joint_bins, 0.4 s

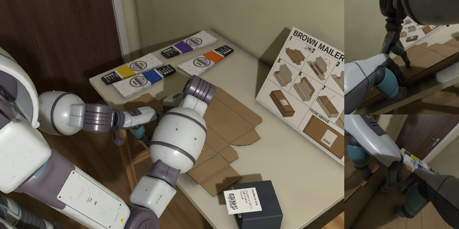R joints 31 13 -24 98 52 -88 -54, 581 -7 823, 0 1 -100, 8 100 1, 51, tips 23 22 153, 30 93 155, 6 93 154. L joints 22 29 -58 123 -23 -78 65, 492 0 827, 29 -2 -96, -96 0 -29, 21, tips 22 -35 153, 30 -76 155, 6 -77 155. Torso joints 549. Base. Camera 26 -799 1762, 42 61 -67, 79 -61 -7

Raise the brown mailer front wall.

128 128 128 128 128 128 128 117 128 128 128 127 129 128 128 128 128 134 126 132 126 154 117 120 31 128 129 128 128 134 128 128 133 128 128 128 128 128
